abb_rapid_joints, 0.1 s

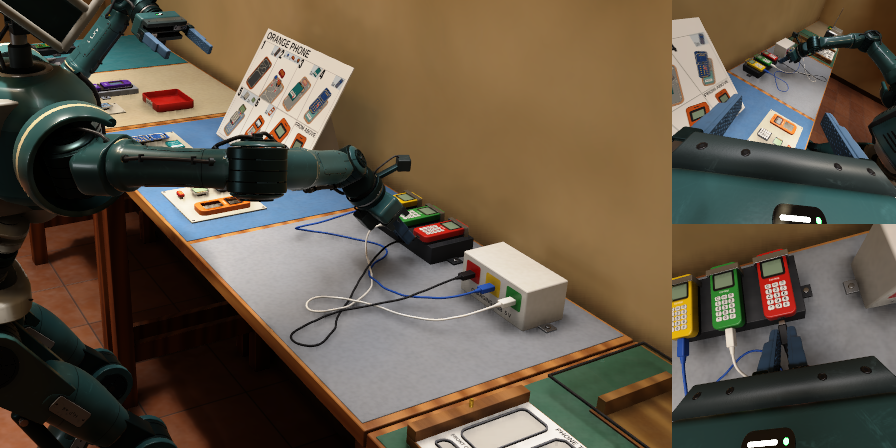R joints 105 54 -119 93 -117 44 56, 621 -323 56, 65 -2 -76, -1 -100 2, 11. L joints 42 55 1 108 -62 85 -24, 427 243 298, 28 -89 -37, -94 -33 8, 110. Torso joints 309. Base. Camera -308 -1578 782, 48 77 -41, 86 -51 3
T_ROB_R: MoveAbsJ [104.9,54.3,-119.5,93.5,-117.0,43.7,55.5], vmax, fine, tool0;
T_ROB_R: g_MoveTo 10.8;
T_ROB_L: MoveAbsJ [42.1,55.3,1.2,107.8,-62.4,84.8,-23.6], vmax, fine, tool0;
T_ROB_L: g_MoveTo 110.0;
Set_torso [308.5];
Set_base [0.0,0.0,0.0];

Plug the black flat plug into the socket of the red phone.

T_ROB_R: MoveAbsJ [104.3,53.1,-119.1,91.4,-115.9,43.2,54.4], vmax, fine, tool0;
T_ROB_R: g_MoveTo 0.0;
T_ROB_L: MoveAbsJ [42.1,55.2,1.2,107.8,-62.5,84.8,-23.7], vmax, fine, tool0;
